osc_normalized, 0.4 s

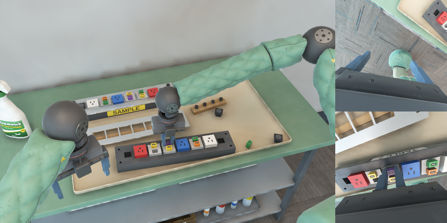R 708 -12 69, 0 0 -100, -38 -93 0, 19. L 543 345 313, 0 0 -100, 0 -100 0, 110. Camera 52 432 1004, 59 -40 -70, -55 -83 1

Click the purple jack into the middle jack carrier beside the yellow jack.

[0.005, -0.004, 0.048, 0.000, 0.000, 0.000, 0.86, 0.006, 0.002, -0.003, 0.000, 0.000, 0.000, -1.00]
